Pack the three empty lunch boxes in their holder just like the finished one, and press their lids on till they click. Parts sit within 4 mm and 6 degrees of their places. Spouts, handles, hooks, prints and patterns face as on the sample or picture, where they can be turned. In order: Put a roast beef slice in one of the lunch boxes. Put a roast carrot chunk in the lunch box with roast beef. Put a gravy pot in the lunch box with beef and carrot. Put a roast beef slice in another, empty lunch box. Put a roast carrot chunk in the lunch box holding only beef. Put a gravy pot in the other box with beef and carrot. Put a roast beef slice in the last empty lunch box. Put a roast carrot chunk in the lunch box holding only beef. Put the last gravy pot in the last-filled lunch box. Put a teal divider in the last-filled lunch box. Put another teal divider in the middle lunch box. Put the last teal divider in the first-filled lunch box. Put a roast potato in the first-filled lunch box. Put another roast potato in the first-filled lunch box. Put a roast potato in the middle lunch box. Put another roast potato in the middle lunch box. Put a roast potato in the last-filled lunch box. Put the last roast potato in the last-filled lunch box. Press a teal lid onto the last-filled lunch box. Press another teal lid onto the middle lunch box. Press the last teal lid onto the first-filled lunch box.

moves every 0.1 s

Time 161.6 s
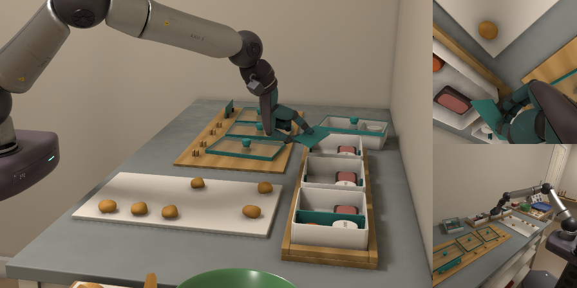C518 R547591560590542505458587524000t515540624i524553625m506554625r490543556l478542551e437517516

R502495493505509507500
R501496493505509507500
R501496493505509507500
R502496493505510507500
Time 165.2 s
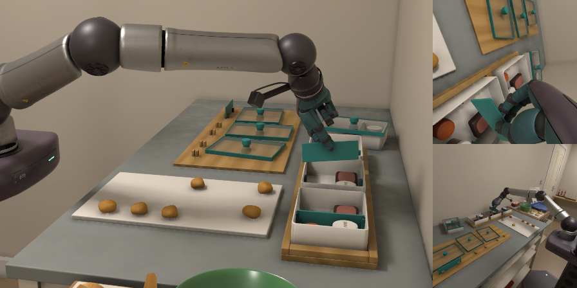C518 R555591538552585492495512599000t516540625i524554625m506553624r490543556l478542551e445536507

R501499493508509500500
R501499494506507500500
hold
hold
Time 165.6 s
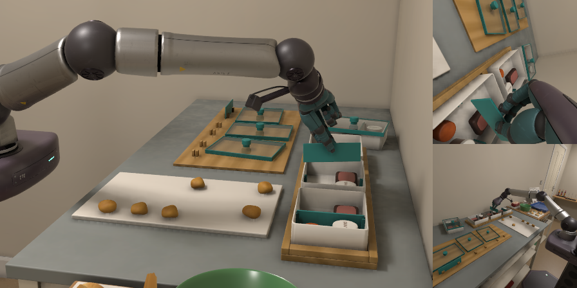C518 R555591536551586494502505600000t516540625i524554625m506553624r490543556l478542551e444538504

hold
R500499495505505499500
R501500491510510499500
R501502489511512499500
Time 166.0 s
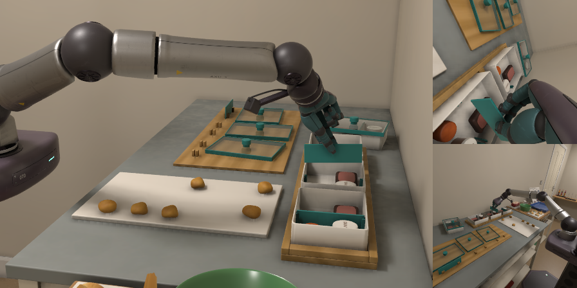C518 R556591534551586496509499600000t516540625i524554625m506553624r490543556l478542551e443538502

R501504491510510499500
R500508495506507499500
R500512497504504499500i499495498m499495498
R499510499
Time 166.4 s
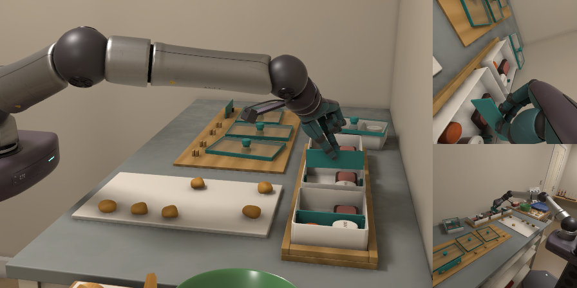C518 R556594533552586499517491598000t516540625i524554625m506554625r490543556l478542551e441540498

hold
hold
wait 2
R499499500499499500500
R499500500498499501500
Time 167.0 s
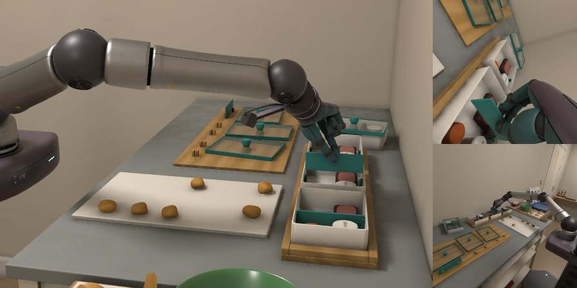C518 R556595533552585499517491598000t516540624i524554625m506554625r490543556l478542551e441541497

R499500500497499501500t500512495
R499500500497499502500
R499501501497499502500
R499503501
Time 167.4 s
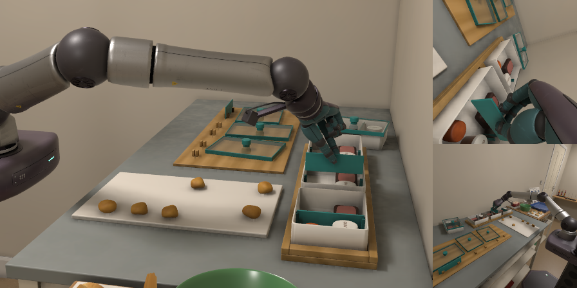C518 R556595532550586497516495599000t515540624i524554625m506554625r490543556l478542551e442540499

R499504500498499501500
R499506499
R499506500
R499507500
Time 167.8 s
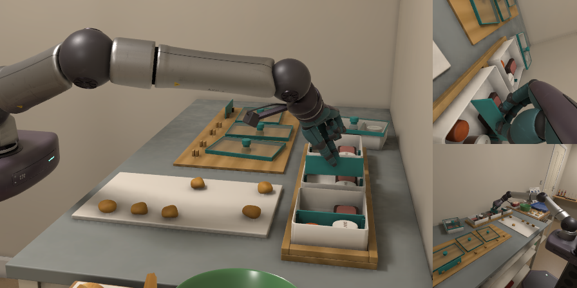C518 R556597532549587496515496599000t515540624i524554625m506554625r490543556l478542551e442541500

R498507500
R499508500
R499508500
R498509500
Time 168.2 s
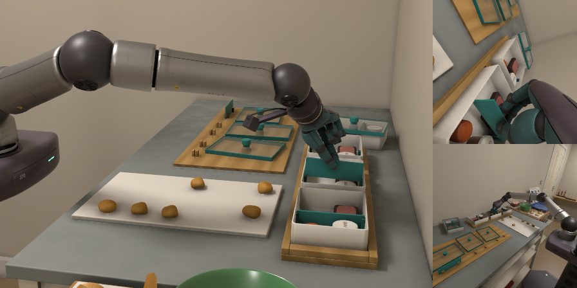C518 R556599533550587496515496599000t514540624i524554625m506554625r490543556l478542551e443542500

R498509500
R498509500
R498509500
R498510500
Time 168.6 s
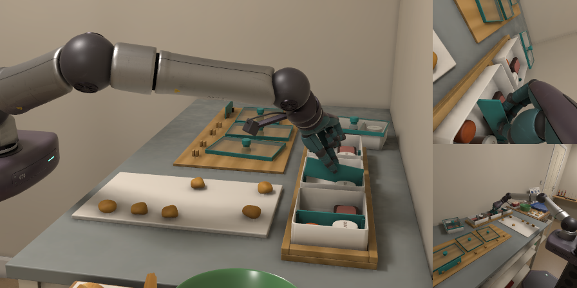C518 R556601533550587496515496599000t513540624i524554625m506554625r490543556l478542551e443542499

R498511499500500500500
R499512499t505511497i499495498m500493497
R499512500
R499512500
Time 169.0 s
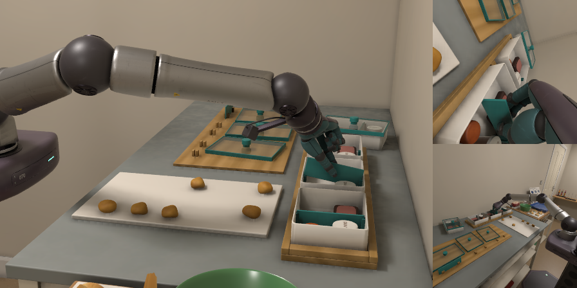C518 R556603533550586496515496599000t512540624i524554625m506554625r490543556l478542551e443544499

R498512500
R498511499
hold
hold
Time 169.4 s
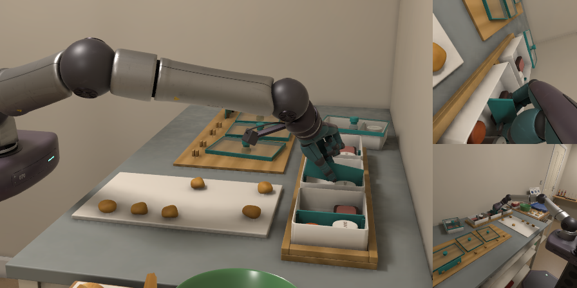C518 R556606533550586496515496599000t513540624i524553625m506553625r490543556l478542551e443545498

Rt505512496
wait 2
R499502500
R499500500t504509497i499496499m500495497
Rt501503499i500499499m500498499
Rt500499500i500501500m500501500
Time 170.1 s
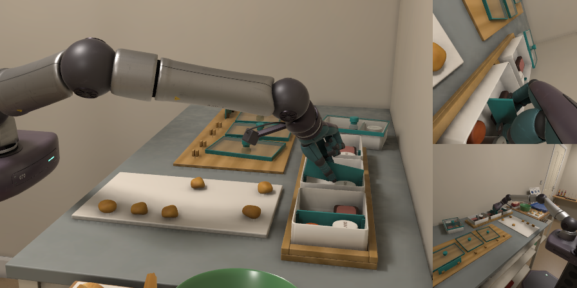C518 R556606533550587496515496599000t513539624i524554625m507554625r490543556l478542551e443545499

Rt500497500i500503500m500503500
Rt500495500i500505500m500505500
Rt501494500i500506500m500506500r500500503l500498503
Rt501496500i500504500r500499504l500499503
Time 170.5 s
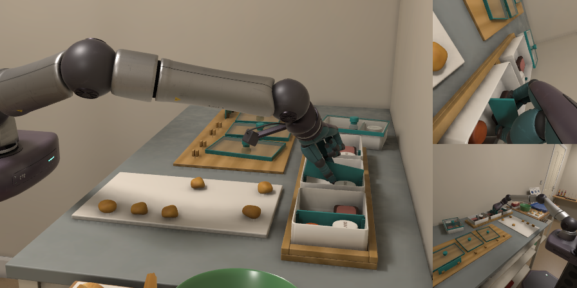C518 R556606532550587496515496599011t514534624i524559625m506560625r490542558l478541552e443545499

Rm500502500r500498507l501498506
Rt501500500r500499504l501499503
Rr500500504l500500502
Rr500500502l500500502
R499497500500500501500r500500502
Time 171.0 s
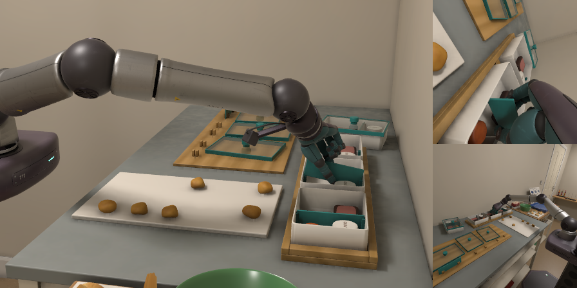C518 R556606532550587496515496599013t515533624i524560625m506561625r490541564l478540557e443545499

R500495500500500503500r500500502
R501494500500500504500r500500502l500500501
R501493500500501505500r500499501l500500501
R501494501500501505500
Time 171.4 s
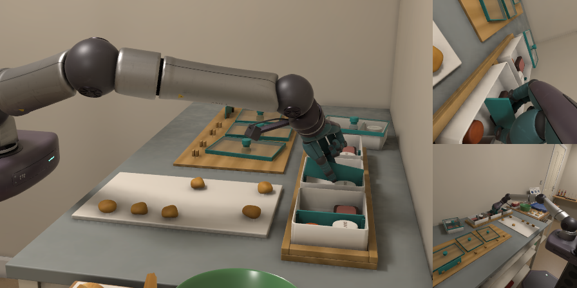C518 R557605532546589496516497599013t515533624i524560625m506561625r490541566l478540559e445545501

R501493500500501505500
R501493500499501505500l501499501
R501494500499501505500
R501494500500501505500
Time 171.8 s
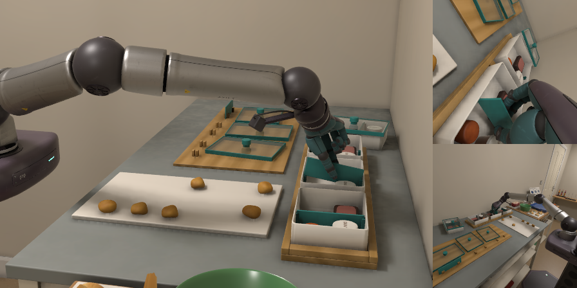C518 R557603532541591495517498599013t515533624i524560625m506561625r490540566l479539559e447545505

R501494500500500505500
R500494500500501505500
R500494500500500505500
hold
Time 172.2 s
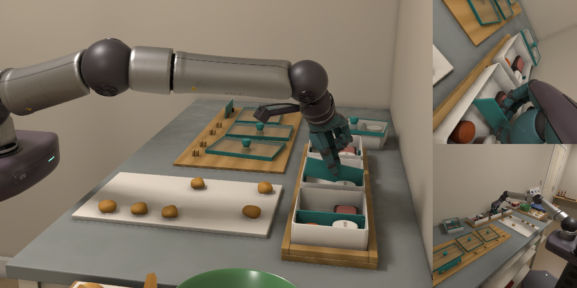C518 R557601532535593494518499598013t515533624i524560625m506561625r490540566l479539560e450546508

hold
hold
Rt500505500i500496500m500496500
R499499500
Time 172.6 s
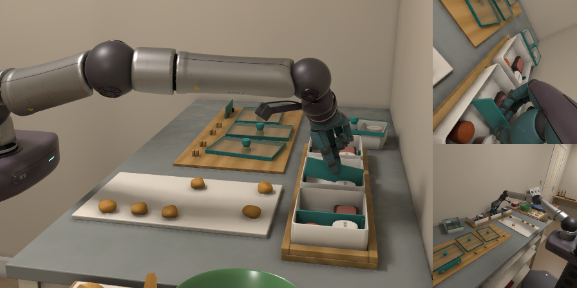C518 R558601532534594495517499598011t515534624i524560625m507560625r490540566l479539560e451547510

Rt500505500m500496500
Rt500505500i500496500m500495500
Rt500504500i500496500
Rt500499500i500496500m500495500
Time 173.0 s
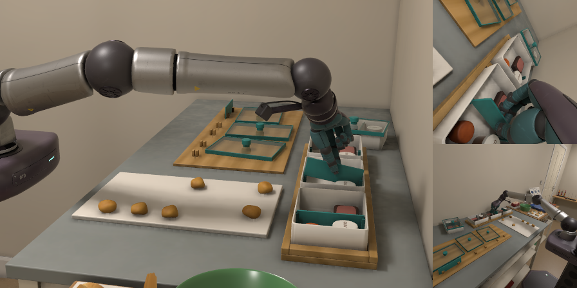C518 R558601532534594495517499598002t515539625i524555625m507555625r490540566l479539560e451547510

Rt500503499i499500500m500499500
Rt501508497i499499499m499498498r500500499l500500499
Rt501514495i499497498m499497497r500500497l500500497
Rt501515495i499495498m499495497l501500497
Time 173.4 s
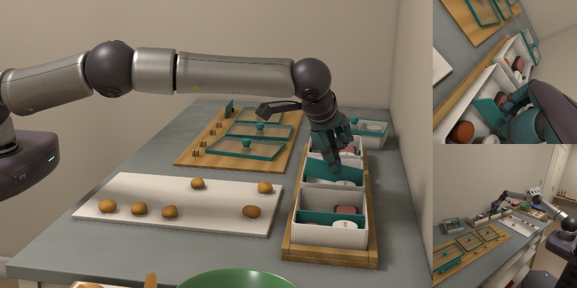C518 R558601532534594495517499598000t515540624i524554625m506554625r490540565l479539559e451547510

Rm500494497r500500497
Rt501512496r500500497l501501497
Ri499494498
Rr500500497l500500498
Rr500500497l500500498
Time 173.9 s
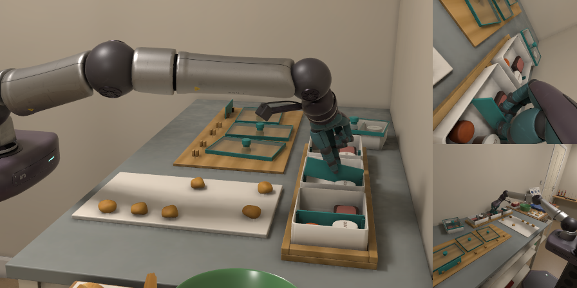C518 R558601532534594495517499598000t515541624i524554625m507554625r490540560l479540554e451547510

hold
hold
R498498500500501498500r500501498l500501498
R498498500500501497500
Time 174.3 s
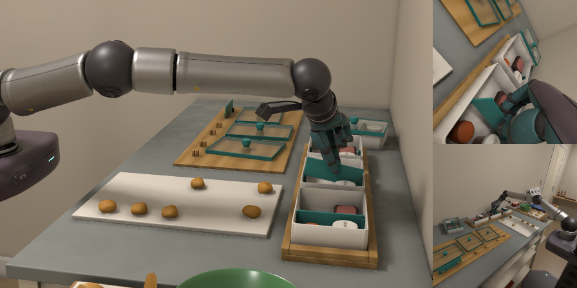C518 R558601533534594495517499598000t515541624i524554625m507554625r491540558l479540553e450547510

R498497500500501496500
R497496500501500495500r499501499l500501499
R497495500501500494500
R497495500501500494500
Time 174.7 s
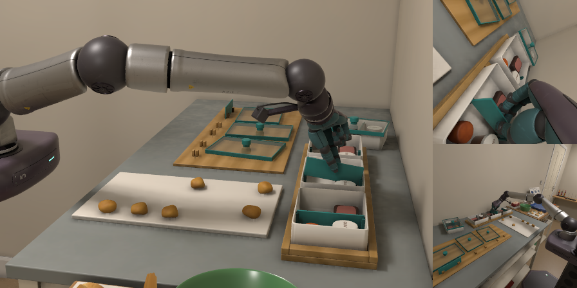C518 R557600533539592495518498598000t515541624i524554625m507554625r490541556l478541551e448544506

R498496500500500495500r500502500
R498497500
hold
hold
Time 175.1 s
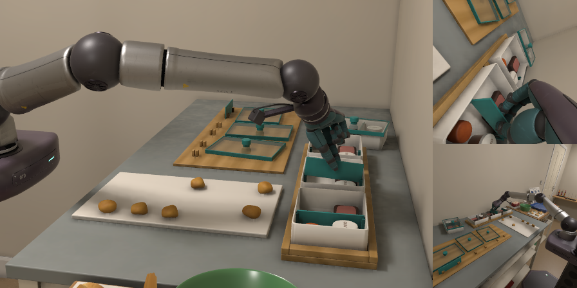C518 R557599533543590495518497598000t515540624i524554625m507554625r490543556l478541551e446543504

hold
hold
R499498501501501500500
R499497501501501499500
R499497501500501498500
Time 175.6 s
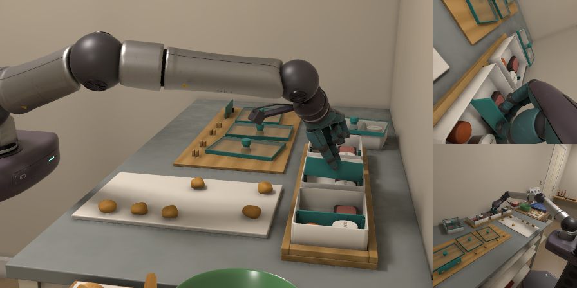C518 R557599533543590495519496598000t515540624i524554625m507554625r490543556l478541551e446542504

R498497501500501497500
R498499500500501496500
R497500500500500496500
R497503500499500496500
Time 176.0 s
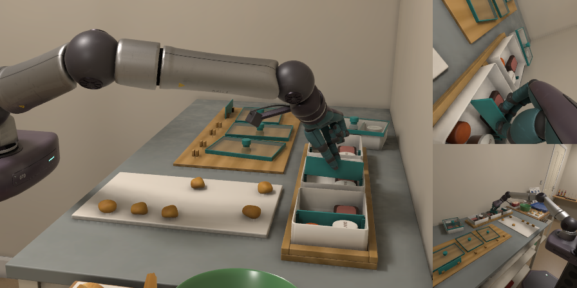C518 R557599533546589495519496598000t515540624i524554625m507555625r490543556l478541551e444541502

R497505500499500497500
R498507500
R499508500
R499499500
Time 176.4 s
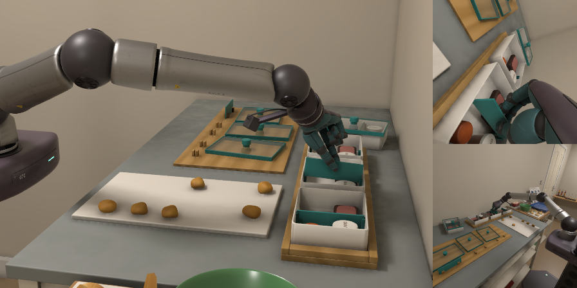C518 R557600533549587494519496598000t515541624i524554625m507554625r490543556l478541551e443541500

hold
hold
hold
hold
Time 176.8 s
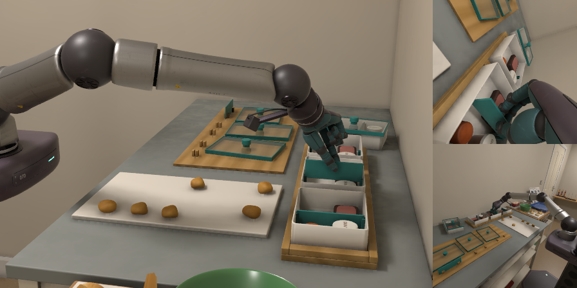C518 R557600533548587494519496598000t515540624i524554625m507554625r490543556l478541551e443541501

hold
hold
R499500501
R499502501500500499500
R498505501
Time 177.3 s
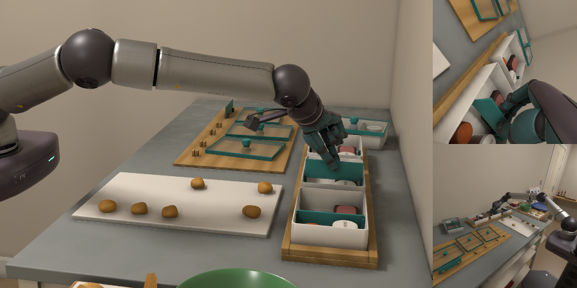C518 R557600533549587494519496598000t515540624i524554625m507554625r490543556l478541551e443541500

R498507500
R499509500
R499509500
R499509500
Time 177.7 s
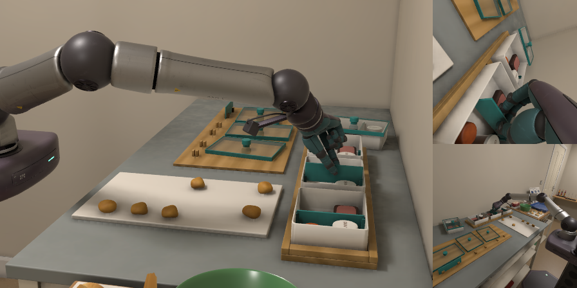C518 R557602533549587494519496598000t515540624i524554625m507554625r490543556l478541551e443542500

R499509500
R499509500
R499509500
R499509500
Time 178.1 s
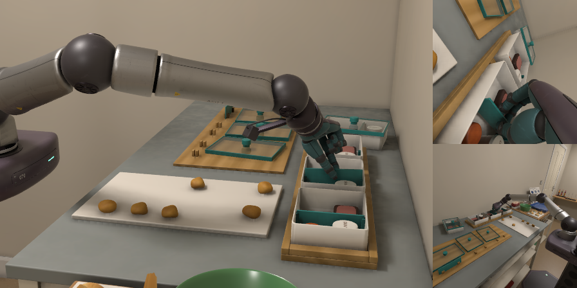C518 R557604533549587494519496598000t515540624i524554625m507554625r490543556l478541551e443543500

R499510500
R498509500
R498507500
R499504500500500499500
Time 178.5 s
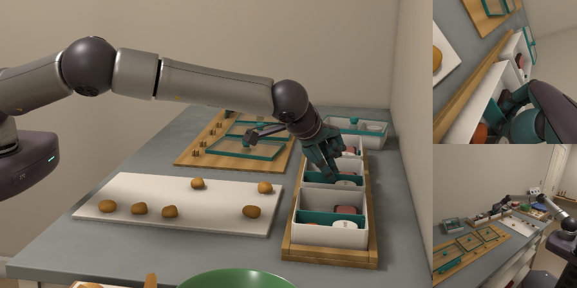C518 R557607533549587494519496598000t515540624i524554625m507554625r490543556l478541551e443544499

hold
hold
hold
R499502501
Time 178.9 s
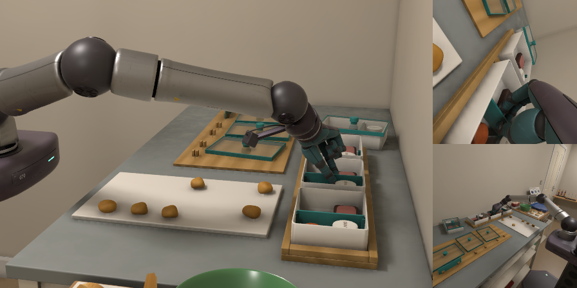C518 R557607533550586494519496598000t515540624i524554625m507554625r490543556l478541551e443544499

R499503501
hold
Rt501509497i499496498m499495498
R499501500t500503499i500499499m500498499
R499499500t500499500i500501500m500501500
Rt500497500i500503500m500504500
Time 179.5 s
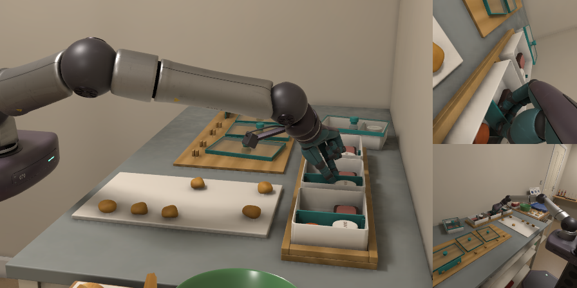C518 R557608533550586494519496598001t514539624i524555625m507555625r490543556l478541551e443544499

Rt500495500i500505500m500505500
hold
R499497500r500499501l500499501
R499492500t501498500m500501500r500498504l501497503
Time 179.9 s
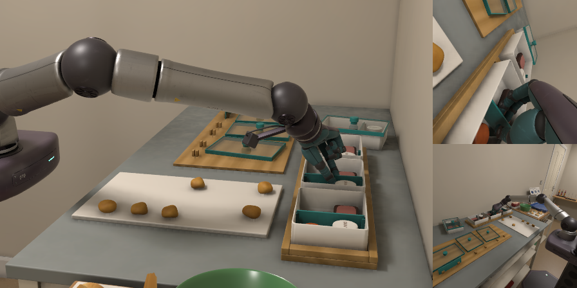C518 R557607533550586494519496598010t514535624i524559625m507559625r490543557l478541551e443544499

R499485500l500498505
R499477500i500501500r500498504
R499473500r500499505l500500502
R499475500l500501503
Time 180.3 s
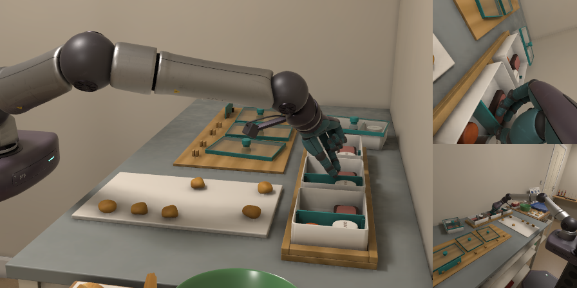C518 R557601533550586494519496598012t515533624i524560625m507560625r490540562l478539556e443541500

R499481500r500501503
R499488500r500500502l500500503
hold
Rr500500501l501500501
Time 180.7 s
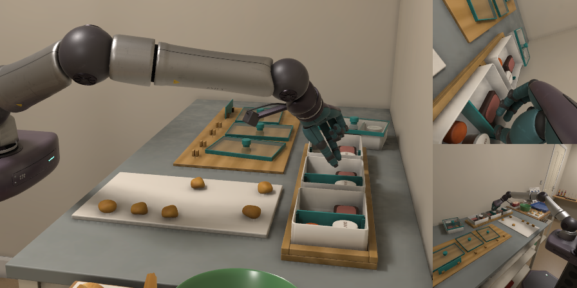C518 R557597533550586494519496598012t515534624i524560625m507560625r490540565l478539559e442539500

Rl501500501
hold
hold
B500503500
B500512500
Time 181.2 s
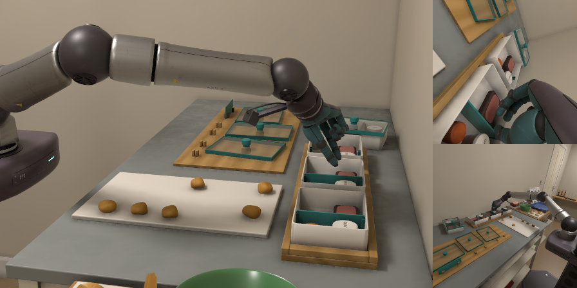C518 R557596533550586494519496598012t515534624i524560625m507560625r490540566l479539560e442539501

B500525500
B501539501
B501549501
B501557501
